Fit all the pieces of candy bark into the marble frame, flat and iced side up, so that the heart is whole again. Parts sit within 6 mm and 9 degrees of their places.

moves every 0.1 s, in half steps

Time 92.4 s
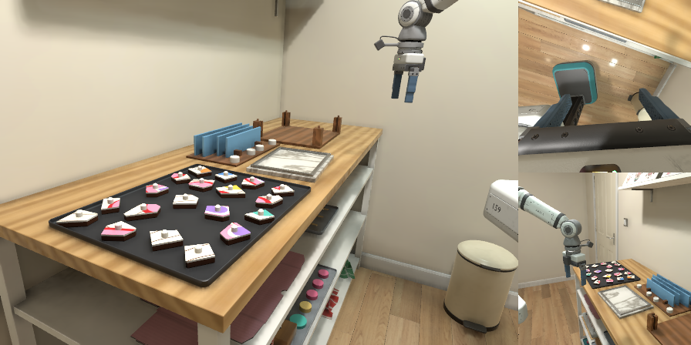C518 R609525513500600501507499600110e654428440

hold
B502500498
B508500492
B517500483
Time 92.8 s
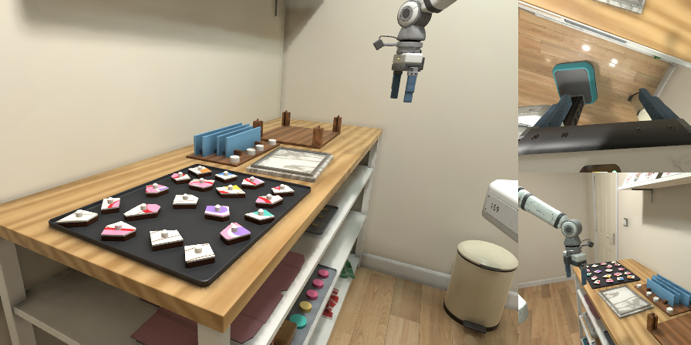C518 R608525513500600501507499600110e653428440

B526499472
R496502502 B534499461
R502500501 B541499452
B548498444
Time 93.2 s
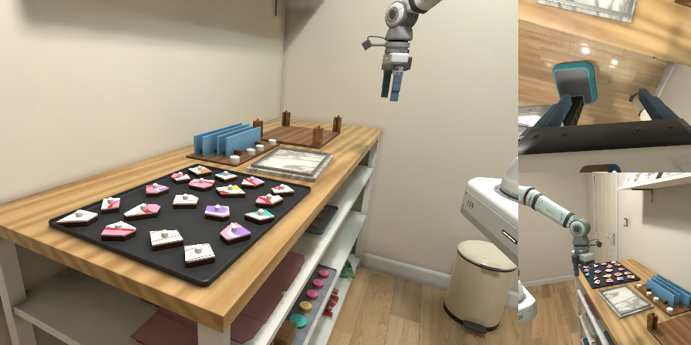C518 R601525520500600501514499599110e642428443

B552497437
B554497431
B555496428
R502500501 B555494428
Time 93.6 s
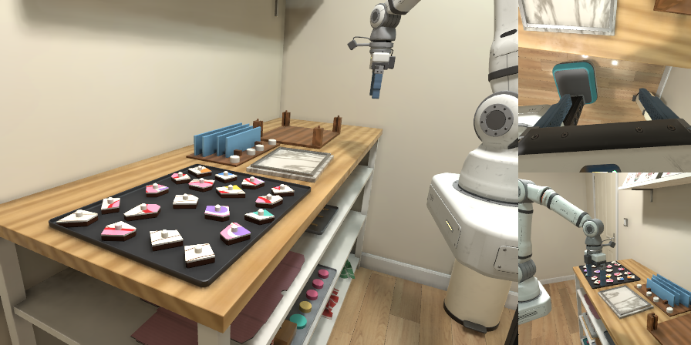C518 R594525530500600501525499597110e624428451

B552494431
B546494439
B541492450
B535491465
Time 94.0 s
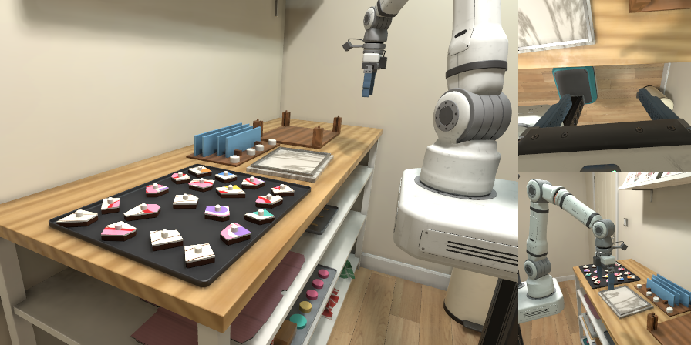C518 R593525544500600500542499591110e610428459

R499500502 B526491477
B518490492
R500498497 B509489504
hold
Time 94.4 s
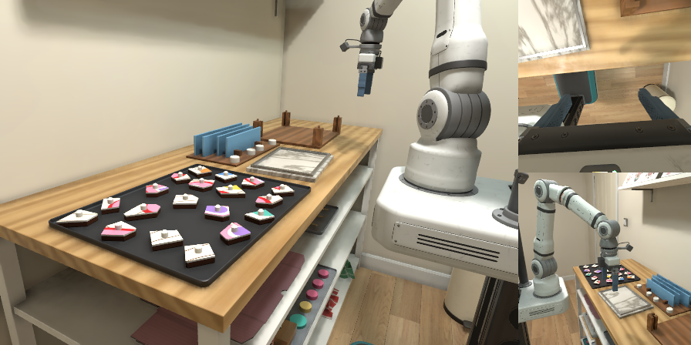C518 R592525548500600500546500589110e604428463

hold
hold
hold
hold
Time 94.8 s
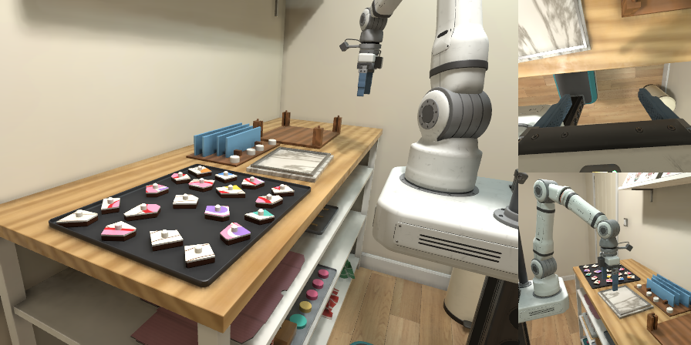C518 R591525547500600501546499589110e604428463

R497500498500500500460 B500500500
R494502491500500500460
R481504479498500499460
R465508463498500496460
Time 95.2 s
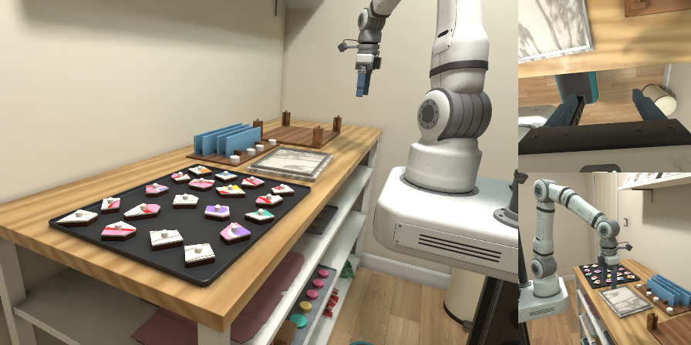C518 R589526545501600500546500589085e603428462

R448512445498500496460
R434516431497500493460
R427518420497500493460
R422518417495498494463
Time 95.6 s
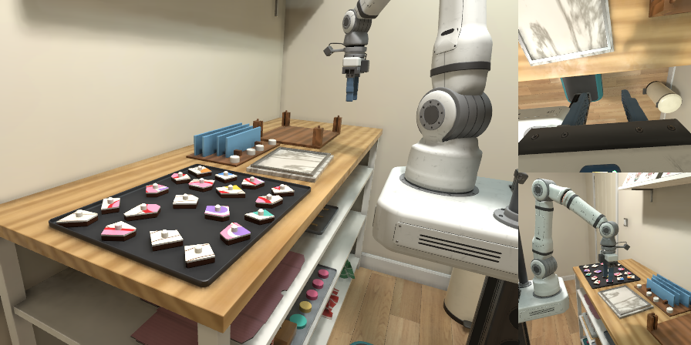C518 R576529530506600499546499589049e601426455

R423518415495498494500
R422520417495500494500
R420520416496500495500
R420520416496500495500
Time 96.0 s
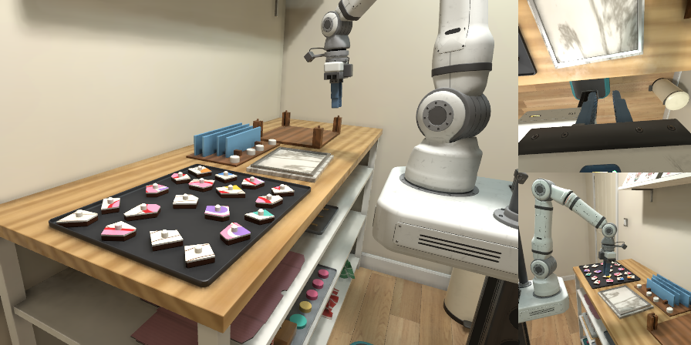C518 R560533513510599496545499589025e599426451

R421518414496500495500
R423520415495500494500
R420518416494500495500
R419520417494500495500
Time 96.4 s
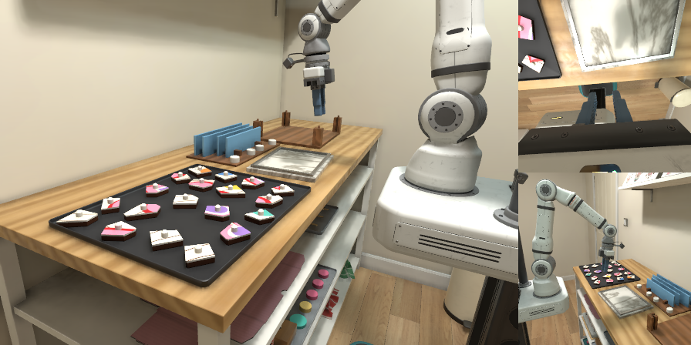C518 R544537496515599494545499589025e595426450

R419520417495500494500
R420520416495500494500
R420518416495500494500
R420518416496500495500
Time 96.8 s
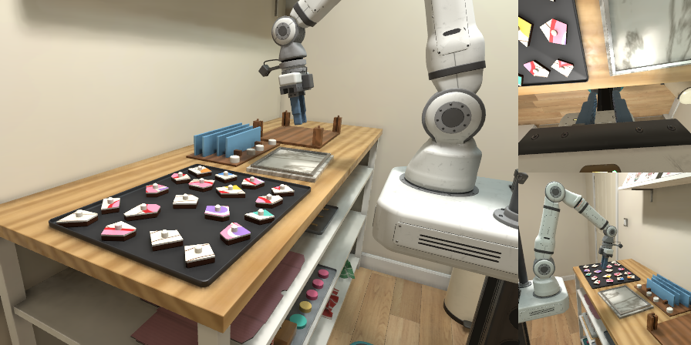C518 R528541479520598491545499590025e585428450

R419518417496500495500
R419520414494500495500
R419520414494500495500
R417520416495500494500
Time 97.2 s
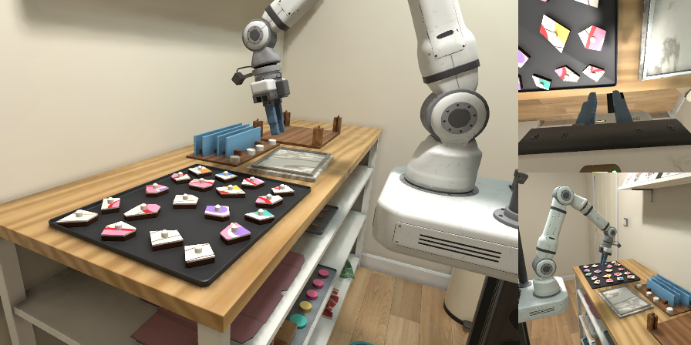C518 R512545462524596489544499590025e572432449

R419520417495500494500
R419520417495500494500
R421518418495500494500
R426518422496500495500
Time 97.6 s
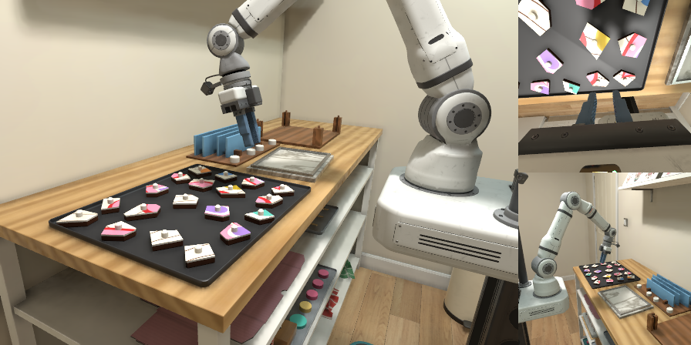C518 R497548445529595487544499590025e557438445

R438516436495500497500
R453512452497500498500
R471506472
R486502485
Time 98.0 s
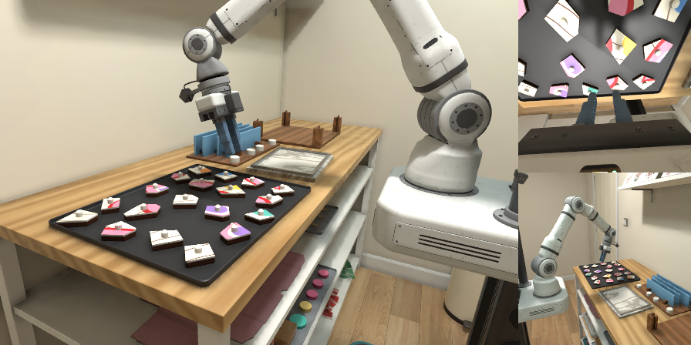C518 R489551437531594486544499590025e548444441

R496500495
hold
hold
R496498502
R490494503
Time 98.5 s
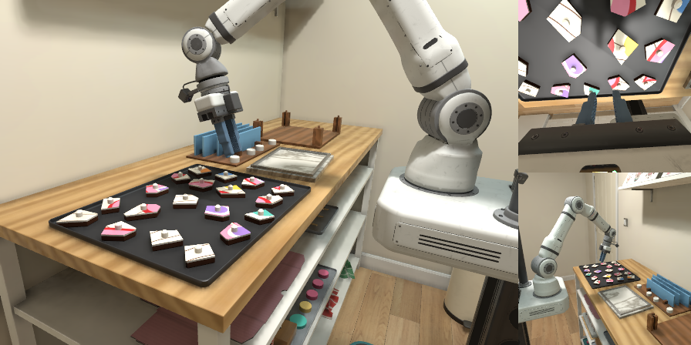C518 R488550436530594485544500590025e548444441

R473486503500500503500
R455476505503500507500
R434464507505500511500
R417456509506500512500
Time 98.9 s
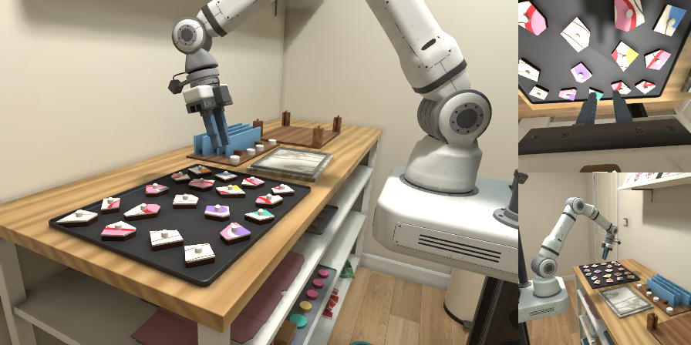C518 R480546437527595487544500590025e546446441

R407452510506500512500
R405452508505500513500
R421460507506500512500
R442468505505500511500
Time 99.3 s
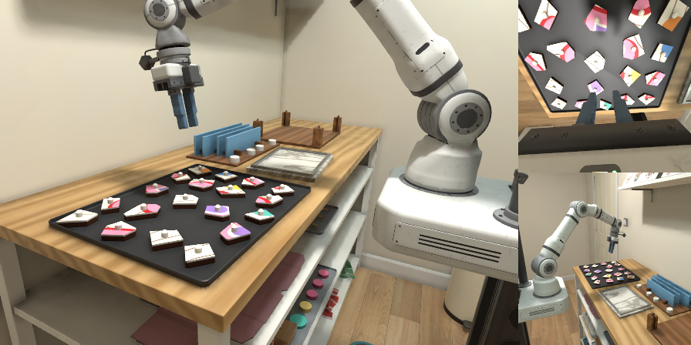C518 R462536439519598491544500590025e540451441

R466482503
R482490502
R493496503502500501500
hold
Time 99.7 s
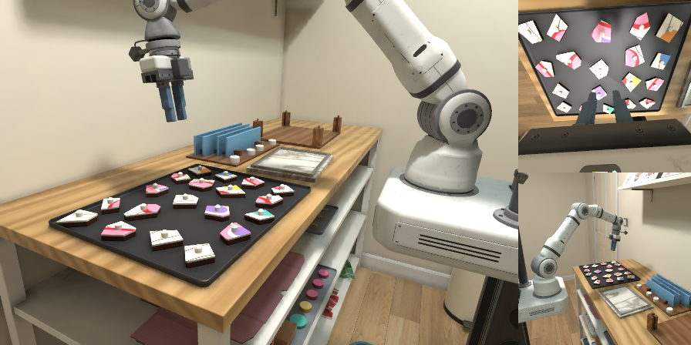C518 R457534439516598492544500590025e537453441

hold
hold
hold
R497500500
R493498503500500503500
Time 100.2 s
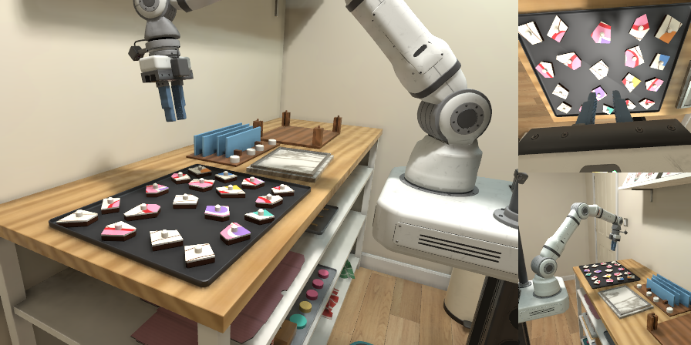C518 R456534439516598492544500590025e537453441

R484496508503500507500
R475494514505500511500
R464492519508502513500
R456490520508502516500
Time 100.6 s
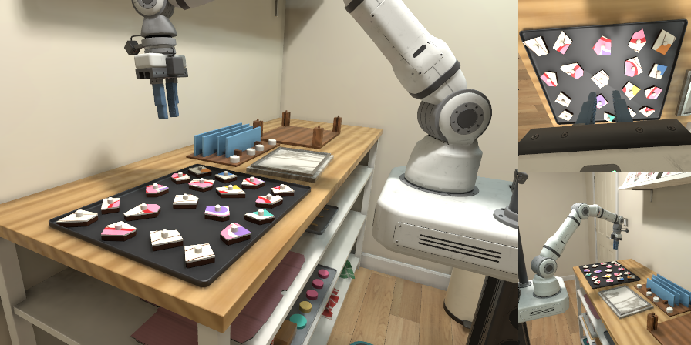C518 R451533442508600496545500589025e537454441

R459490520507500515500
R466490517505498513500
R479494512504500508500
R488498506504500505500
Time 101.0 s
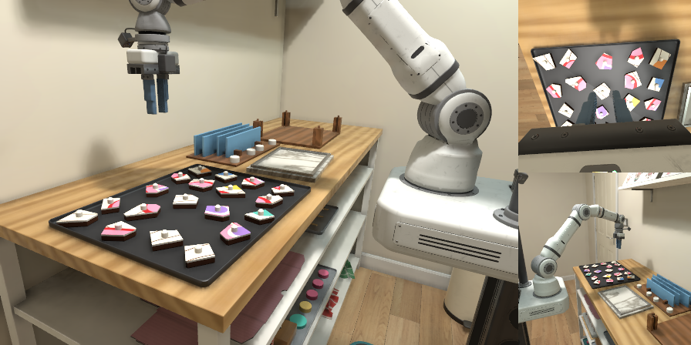C518 R445531445501600499544500590025e536455441

R496500502
hold
hold
R503502500
R507506500500502500500
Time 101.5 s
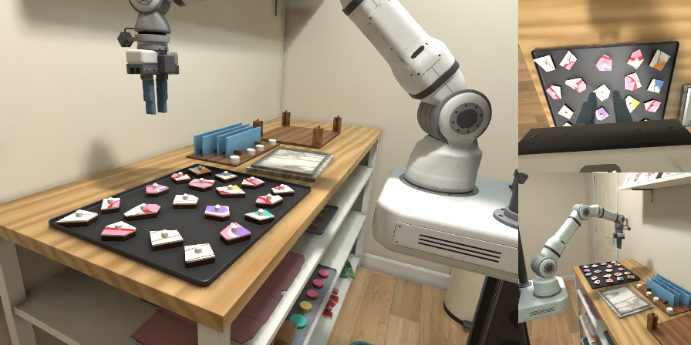C518 R444531445500600500544500590025e536455441

R520518502500504500500
R536530504500506500500
R555548505500508500500
R569560507500510500500
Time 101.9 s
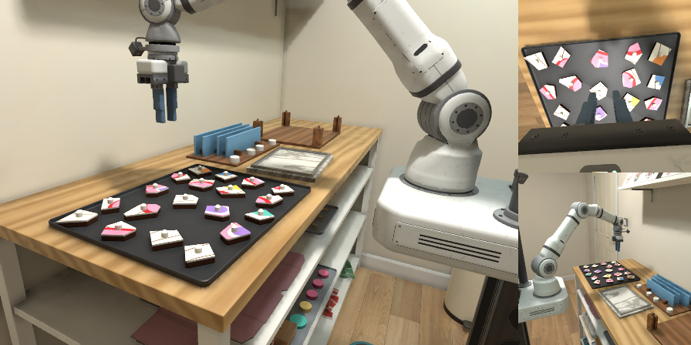C518 R451537446500600500548500588025e540451442

R577570509500512500500
R582572510500514500500
R583574508500514500500
R583574508500512500500
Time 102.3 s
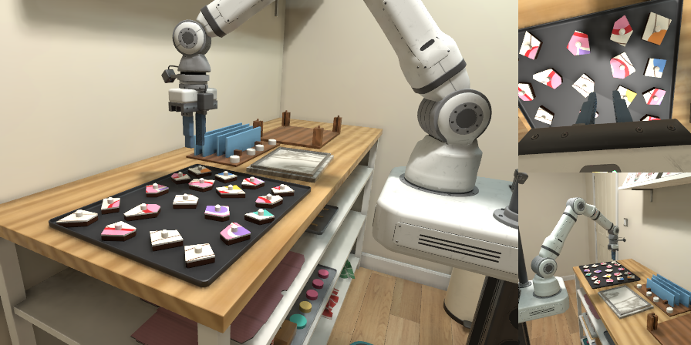C518 R467552448500600500555500583025e546445442

R580572508500512500500
R575568509500512500500
R561554507500510500500
R548542505500508500500
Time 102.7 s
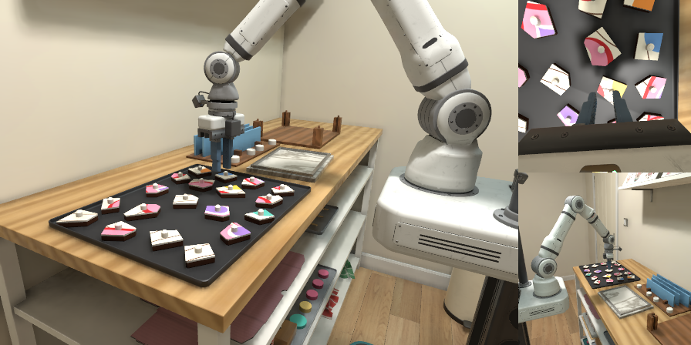C518 R481566450499600500562501579025e549443443

R529524504
R514512501
R504504501
hold
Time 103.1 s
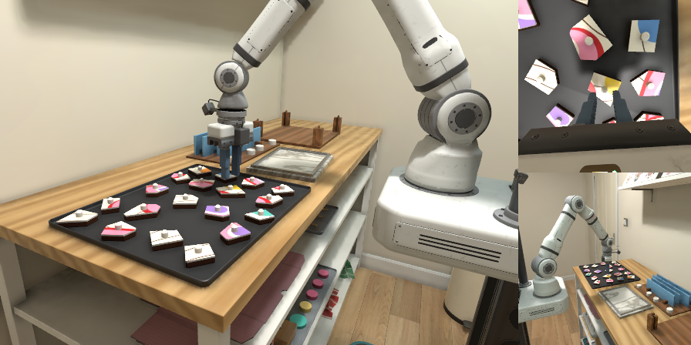C518 R485569450499600500563501578025e550443444

R500500500
hold
hold
R500506500
R500512500
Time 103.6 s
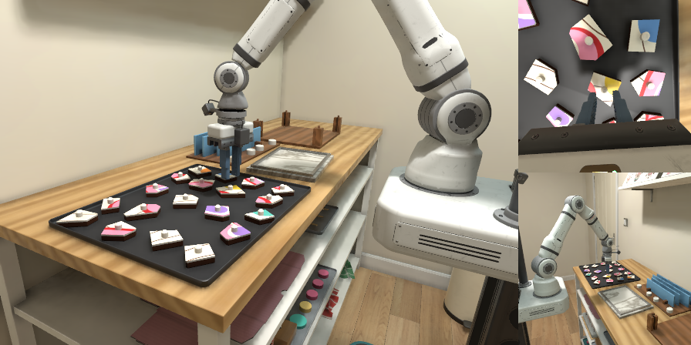C518 R485570450499600500563501578025e549443444

R500522500
R498526499
R500526500
R501524498
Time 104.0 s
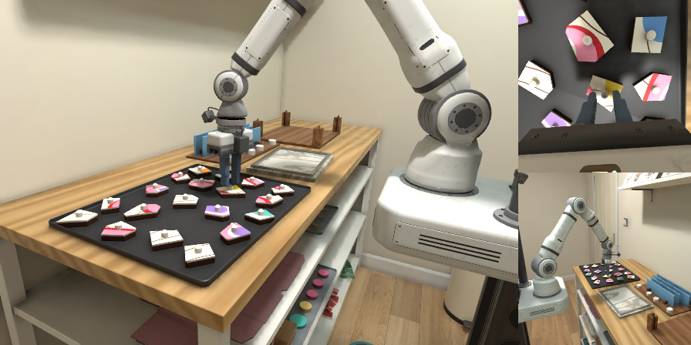C518 R485574450499600500563501578025e546445444

R500516500
R500510500
R500504500
hold
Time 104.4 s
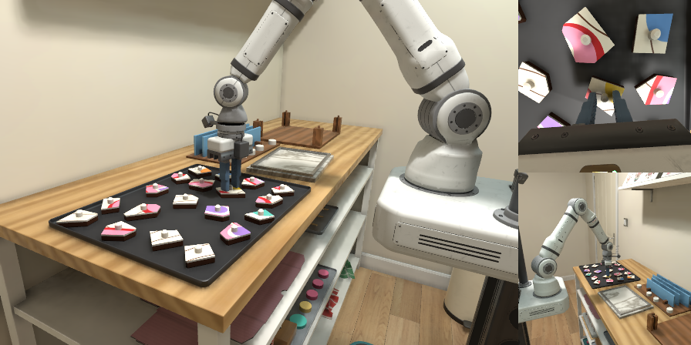C518 R485577450499600500563501578025e545447444

hold
R500500500500502500474
hold
R500500500500500500500
hold
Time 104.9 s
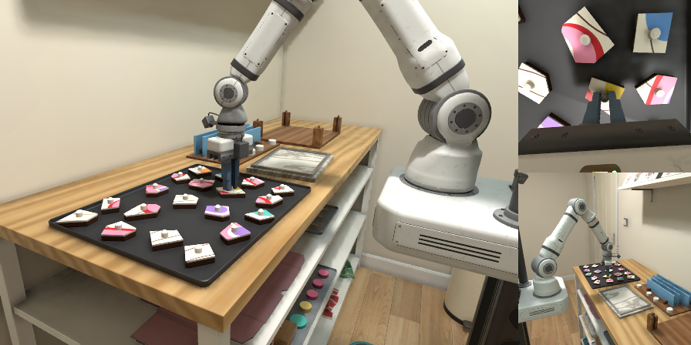C518 R485577450499600500564501577012e545447444

hold
hold
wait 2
R500490500
R500476500
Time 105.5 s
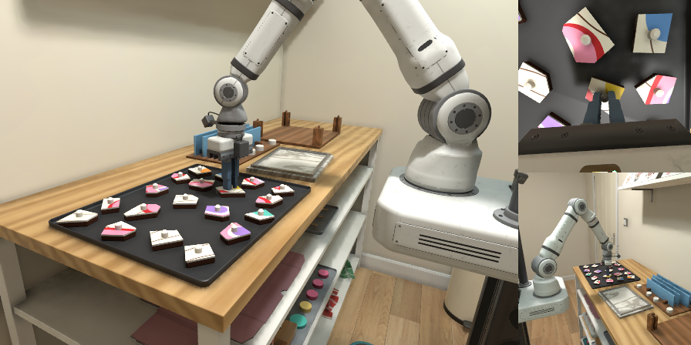C518 R485576450499600500563501577011e545446444

R502458501
R503444502
R505434511500498500500
R510430524500494500500
